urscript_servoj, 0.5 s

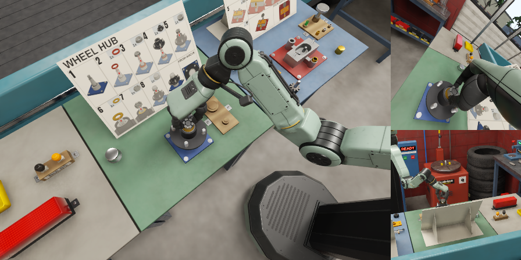R joints 1 35 92 29 -101 -41, 698 94 146, 0 -1 -100, 62 79 -1, 12, tips 19 34 148, 21 77 150, 8 54 76, -14 52 67. Torso joints 649. Camera 555 319 709, 18 -35 -92, -87 -49 1
servoj([0.0239, 0.6067, 1.6093, 0.5068, -1.7702, -0.7131])
rq_move(228)
set_thumb([0.019, 0.034, 0.148])
set_index([0.021, 0.077, 0.150])
set_middle([0.008, 0.054, 0.076])
set_ring([-0.014, 0.052, 0.067])
set_torso([0.649])

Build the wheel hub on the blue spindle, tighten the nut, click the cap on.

servoj([-0.1400, 0.4922, 1.8188, -0.0657, -1.6774, 0.0745])
rq_move(255)
set_thumb([0.021, 0.057, 0.142])
set_index([0.024, 0.056, 0.143])
set_middle([0.008, 0.053, 0.076])
set_ring([-0.014, 0.051, 0.068])
